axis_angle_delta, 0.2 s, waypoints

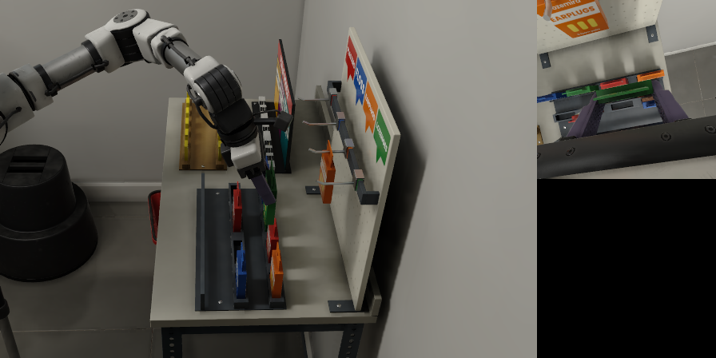R 796 -129 231, 42 -1 -91, 0 -100 1, 64. Base. Camera 677 -1064 971, 10 79 -61, 99 -8 6

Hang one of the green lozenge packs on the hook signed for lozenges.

position: 3.1 -3.0 1.5; rotation: -0.18 -0.98 0.08 0.2; gripper: 6.2
base: 0.0 0.0 0.0
